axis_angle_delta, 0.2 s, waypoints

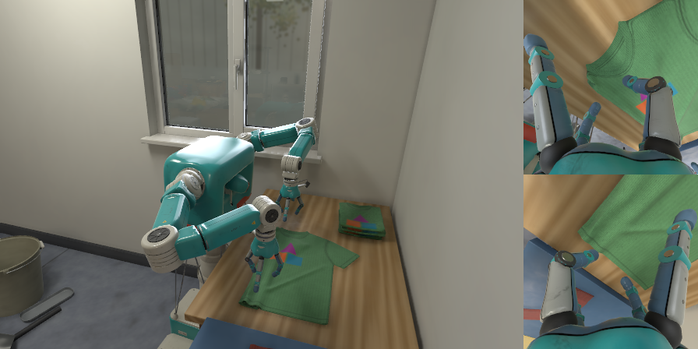R 385 -378 922, 1 0 -100, 100 8 1, 49, tips 0 -31 123, 93 0 111, 0 31 123, -90 0 114. L 356 25 921, 2 0 -100, 100 7 2, 48, tips 0 31 123, 94 0 111, 0 -31 123, -95 0 110. Base. Camera 624 -1112 1560, -31 87 -38, 94 34 3

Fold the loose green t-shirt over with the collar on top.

right position: 2.5 0.1 0.2; rotation: -0.46 0.88 -0.08 0.3; gripper: 4.9; thumb: 0.0 -0.1 0.0; index: 0.3 0.0 -0.3; middle: 0.0 0.0 0.0; ring: -0.4 0.0 -0.3
left position: 2.5 0.2 0.3; rotation: -0.39 0.92 0.07 0.5; gripper: 4.8; thumb: 0.0 0.0 0.0; index: 0.3 0.0 -0.3; middle: 0.0 0.0 0.0; ring: -0.1 0.0 -0.1
base: 0.0 0.0 0.0
